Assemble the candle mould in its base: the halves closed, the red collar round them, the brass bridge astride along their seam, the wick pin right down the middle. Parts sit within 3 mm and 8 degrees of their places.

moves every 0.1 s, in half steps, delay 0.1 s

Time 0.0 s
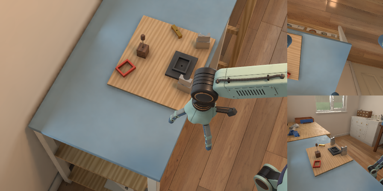C562 R531816397499600500437500422142t500418647i571541647m429541647e610722378

hold
B504499498
B515497494
B529494488
B542492482
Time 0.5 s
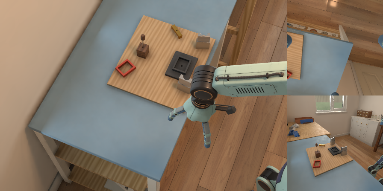C562 R529816400499600501436500423142t500418647i571541647m429541647e609722381

B552490478
B558488476
B559487476
B556488477
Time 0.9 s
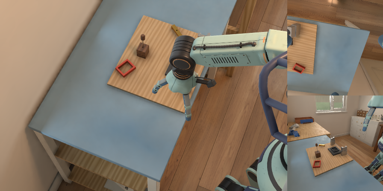C562 R516816426499600501431500428142t500418647i571541647m429541647e596722398

B549489479
B539492483
B526495488
B512498495
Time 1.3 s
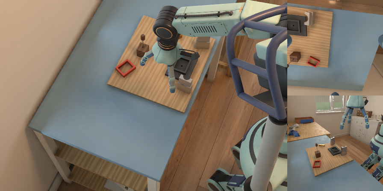C562 R506817449499600500427500432142t500418647i571541647m429541647e584722418

hold
hold
hold
hold
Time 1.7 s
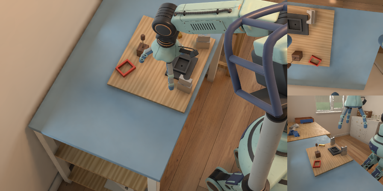C562 R506816450499600501427500432142t500418647i571541647m429541647e582722421

hold
hold
hold
R505504507500510500500t500502501i498499501m502499501
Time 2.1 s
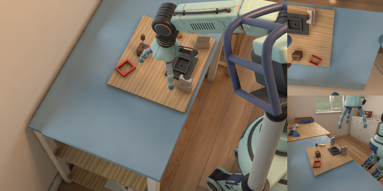C562 R506816450499600501427500432142t500418647i571541647m429541647e582722421

R511512518500524500500t500508503i489494504m511494504
R520522531500544500500t500505500i496498500m504498500
R528528542500560500500t500508499i494496499m506496499
R531532549500570500500t500504500i495497501m505497501
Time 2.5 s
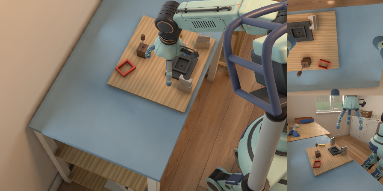C562 R509820455499600500412500452133t500424648i564537649m436537649e582722422

R534534553502574500500t500515503i480489503m520489503
R534536555502576500500t500505499i495497499m505497499
R534536553502576500500t500500499i499499499m501499499
R534536553502576498500t500511500i487492499m513492499
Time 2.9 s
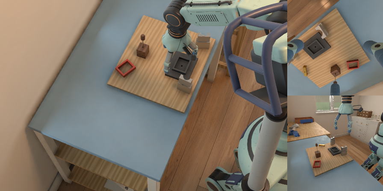C562 R517827467499600501400499506108t500435648i552530649m448530649e582723425

R534536553500576500500t500504499i498499498m502499498
R534534553500576500500t500509498i496498497m503498497
R534534553502574500500t500503498i499500498m501500498
R534536553502576500500t500516498i481489497m519489497
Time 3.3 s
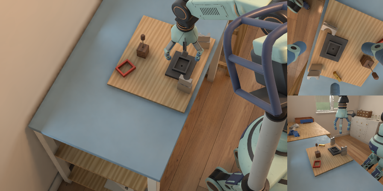C562 R523834477500600500415500553097t500441647i548528648m452528648e580724430

R534536553502576500500t500505500i493496500m508496500
R534536553502574500500t500508500i496497500m504498500
R534536553500574500500t500509501i497498501m503498501
R534534553500576500500t500508499i489494498m511494498
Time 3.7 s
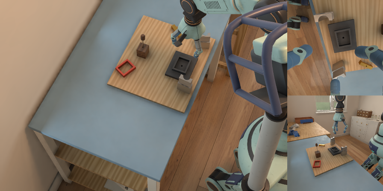C562 R532843490500600500464500593075t500453647i538522646m462522646e578727437

R534534553502576498500t500515496i477487493m523486493
R534536553502576498500t500505500i496498500m504498500
R534536553502574500500t500508501i499500502m501500502
R534536553502574500500t500500501i502501502m498501502
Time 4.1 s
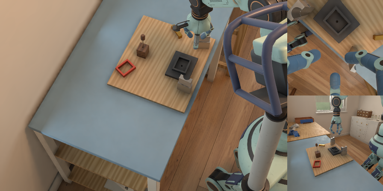C562 R539851502501600500520500598045t500465645i524514644m476514644e576731445

R534536553500576500500t500508498i488493497m512493497
R534534553500576500500t500504501i498498501m502498501
R534536551502572500500t500510501i498499501m502499501
R528536544502562500500t500509501i500500502m500500502
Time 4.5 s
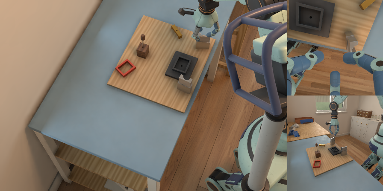C562 R547858513500600499570501571035t500471646i521512645m479512645e576737455

R520534533502548500500t500505500i497498501m503498501
R512526520502528500500t500503500
R505518507500512500500t500506498i493496497m507496497
Rt500513495i486492493m514492493
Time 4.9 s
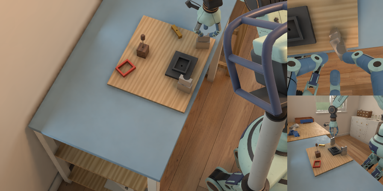C562 R550865519500600500588500547027t500479646i519511647m481511647e576742462

R500502500t500502499i496498498m504498498
Rt500495502i504502503m496502503
Ri507504504m493504504
hold
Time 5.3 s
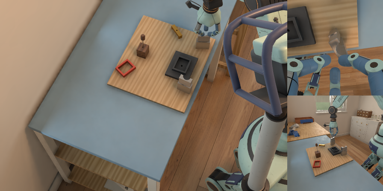C562 R551866519500600500588500547015t500484645i513507644m487507644e576742462

hold
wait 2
R498508502
R496516503
R496524503
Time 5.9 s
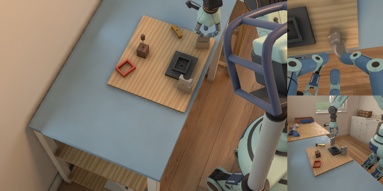C562 R550866520500600500588500547023t500480646i517510646m483510646e575743463

R496528503
R498530500
R498528500t500504500i496498500m504498500
R500524500
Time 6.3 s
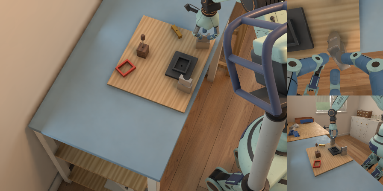C562 R550872520500600499588500547023t500480646i517510646m483510646e574746465

R500518500t500505500i496498500m504498500
Rt500504500i496498500m504498500
Rt500504500i496498500m504498500
Rt500505500i496498500m504498500
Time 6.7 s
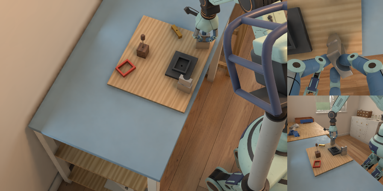C562 R550876520500600500588500547014t500485646i513507646m487507647e573748467

Rt500505500i500499500m505497500
Rt500499500m505497500
Rm505497500
Rt500502499i498499499m502499499
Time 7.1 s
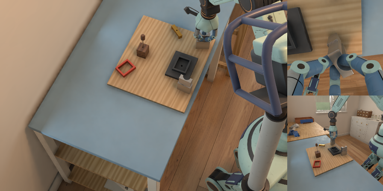C562 R550876520500600500588500547008t500489647i512507647m491505647e573748467

Rt500510496i489494494m510495493
Rt500516492i481490488m518491487
Rt500517490i476486483m522489483
R500492498500498500500i477487484m521490485
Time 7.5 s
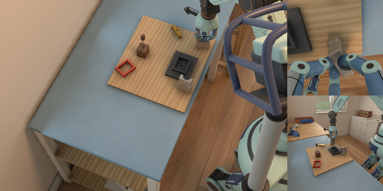C562 R550876520500600500588500547002t500492645i511506646m494502645e573748467

R497482496500494500500
R492468487502480502500m520490485
R486462476502462502500
R478462465503444504500
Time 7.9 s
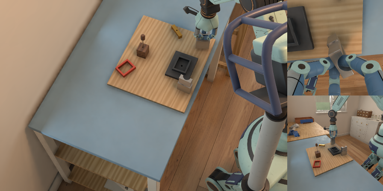C562 R549873519500600500586500550001t500493645i510506646m494502645e573745465

R470470457503430504500
R467482451503424504500
R466490447503424504500
R464496446505424503500
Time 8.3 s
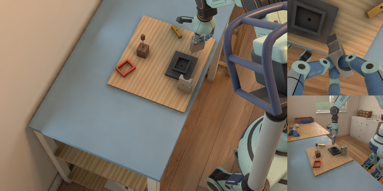C562 R543866510497600502550500587001t500493645i510506646m494502645e573739457

R463498444505424503500t500515491i479487485
R466508447504434501500i485487488
R472516456502446502500t500512494i490489493m518494489
R481518473502464502500t500510495i493493495m514493491
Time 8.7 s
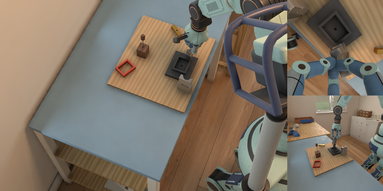C562 R535865498494600504498496600000t500493645i502505642m494502645e571736450

R492510487500482502500t500511494i491492494m516493490
Rt500502501i503499503m503500501
R500502498500500500500i503499504
Rt500503501i501498503
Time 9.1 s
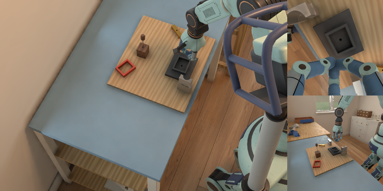C562 R532867494493600503480495598000t500493645i503505643m493502646e570736450

Ri497497501
Rt500505497i495496497m508496496
R503500506498502500500t500506497
R504500513494506503500m507496496
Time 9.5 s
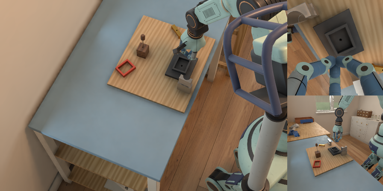C562 R532868494493600504481495598000t500493648i506505648m493504648e570736450

R509502525487512506500t500504498i497497498m505497497
R515504538481516507500t500502499i498498499m503499498
R519506547477520508500t500495499i504502499m496503498
R517506550475522509500t500498499i501500499m500501498
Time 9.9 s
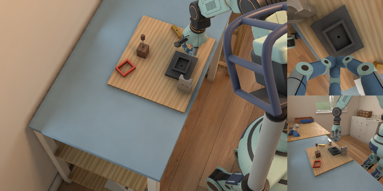C562 R534868499489599496488503599000t500493648i507505647m493504648e571739455

R517504552473522509500t500493499i507503499m494504499
R519504551471522507500t500498500i503501500m497501500
R519506551470522505500t500493500i507504500m493504500
R519508551472522505500t500497500i503502500m497502500
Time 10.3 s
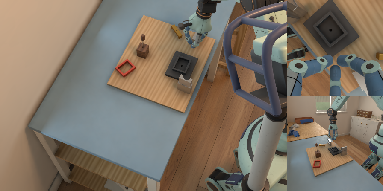C562 R538869510481596478504523597010t500487646i511506646m489506646e574747467

R520508553472522503500t500493500i506503500m494504500
R520506553470522503500t500497500i503501501m497502501
R520506553470520501500t500495500i505503500m495503500
R520508555469520499500i503502500m497501500
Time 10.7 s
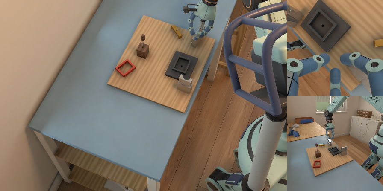C562 R542870521474589461519544588022t500481646i516509646m484510646e578760480

R521510559467520500500t500496500i504503500m496502500
R523510561467518500500
R520512553471516499500t500497500m497501500
R516516542477512498500
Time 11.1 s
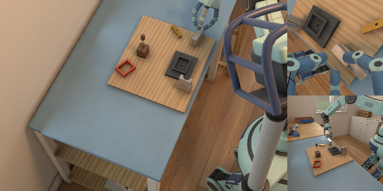C562 R547871533468577446530563572031t500477646i520512646m480512646e582781492

R511518526486508499500t500499500
R504516511492504499500
R500510502
hold
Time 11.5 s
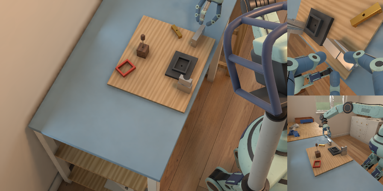C562 R549874539465571439536571561033t500475646i521512646m478512646e586799497

hold
R500506500
R500514498
R500520498
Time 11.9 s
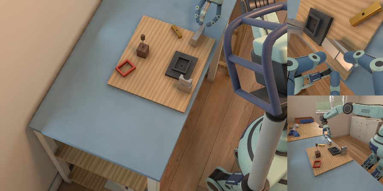C562 R549875539465571438536571561033t500475646i521512647m478512646e586799497

R500522498
R500524498
R500524500t500506500i495497500m505498500
R498518500t500512500i490494500m510495500
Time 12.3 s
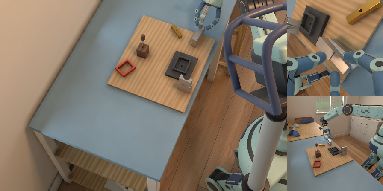C562 R549881538465570438536571561033t500475646i521512647m478512646e585802498

R500514500t500512500i490494500m510495500
Rt500501499i498499499m502499499
Rt500499498i496499497m504499497
hold
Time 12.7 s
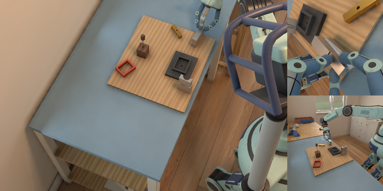C562 R549883538465571438536571561018t500485646i516508647m484508647e586805498

Rt500501499m504499498
Ri496499498
R500500500
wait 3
R498498500
R495492497506500497500
R494484489513500494500
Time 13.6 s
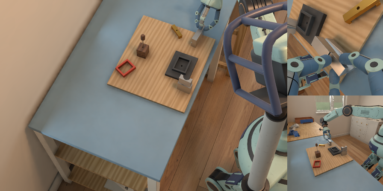C562 R549883538465571439536571561018t500485645i515507646m484508646e585805498

R488472478520500488500
R485466472524500486500
R482466469527500483500
R481472465527500483500
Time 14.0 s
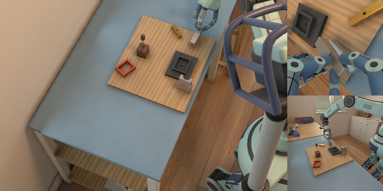C562 R547878534471582451541557571018t500485645i515507646m484508646e581784493

R481476463528500485500
R479482461528498485500
R479488461524498486500
R481494465520500486500
